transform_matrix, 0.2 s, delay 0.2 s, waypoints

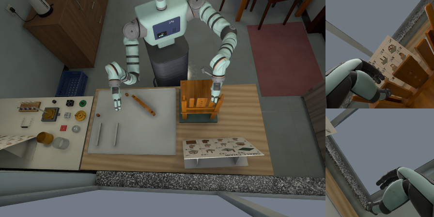R 518 -438 1165, 38 -24 -89, 89 -16 42, 42, tips 12 12 105, 18 66 105, 3 67 105. L 657 72 1143, 3 3 -100, -91 41 -2, 23, tips 13 -22 105, 17 -57 105, 4 -57 105. Base. Camera 979 -224 2007, -39 1 -92, 32 94 -12
right matrix: 0.244 0.892 0.382 0.518 0.957 -0.157 -0.244 -0.438 -0.158 0.425 -0.891 1.165; gripper: 0.042; thumb: 0.012 0.012 0.105; index: 0.018 0.066 0.105; middle: 0.003 0.067 0.105
left matrix: -0.405 -0.914 0.033 0.657 -0.914 0.405 0.026 0.072 -0.037 -0.019 -0.999 1.143; gripper: 0.023; thumb: 0.013 -0.022 0.105; index: 0.017 -0.057 0.105; middle: 0.004 -0.057 0.105
base: 0.000 0.000 0.000

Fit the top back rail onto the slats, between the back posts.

right matrix: 0.244 0.892 0.382 0.517 0.957 -0.157 -0.244 -0.439 -0.157 0.425 -0.892 1.165; thumb: 0.012 0.011 0.105; middle: 0.003 0.066 0.105
left matrix: -0.396 -0.917 0.034 0.654 -0.917 0.397 0.025 0.071 -0.037 -0.021 -0.999 1.175
